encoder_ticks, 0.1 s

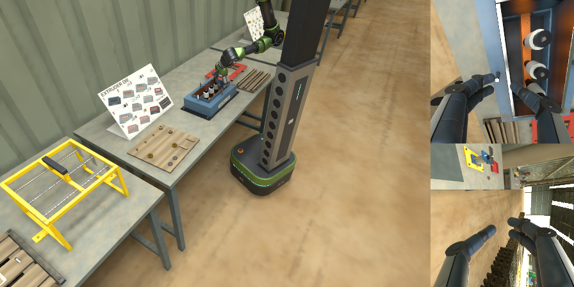R joints 67 -5 136 0 -101 1, 261 -659 1252, 35 -87 -34, 13 -32 94, 19, tips 0 -19 146, 12 17 147, -12 17 146. L joints 89 -37 127 40 -86 95, 153 373 992, -1 0 -100, 99 10 -1, 26, tips 0 22 145, 12 -21 147, -12 -21 147. Torso joints 833. Base. Camera -980 1297 1846, 58 -45 -68, -61 -79 1
2814,1990,3600,2044,895,2055,19,0,-19,146,12,17,147,-12,17,146,3061,1628,3492,2498,1071,3132,26,0,22,145,12,-21,147,-12,-21,147,833,0,0,2048

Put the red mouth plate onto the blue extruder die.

2794,1985,3667,2053,822,2076,53,0,-36,146,12,35,147,-12,35,147,2912,1700,3489,2489,1014,3205,54,0,36,145,12,-34,146,-12,-35,147,833,0,0,2048
